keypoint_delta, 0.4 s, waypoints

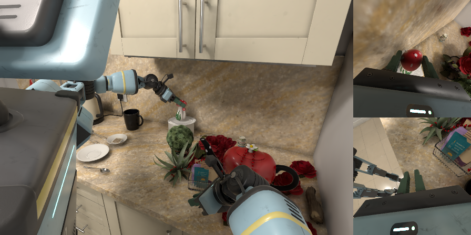R 48 473 443, -53 71 47, 67 0 74, 14. L 21 360 999, 77 62 18, 23 0 -97, 53. Camera 555, -1 41 91, 100 1 0

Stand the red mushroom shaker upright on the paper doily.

R500500500 L500510501498500508502500491
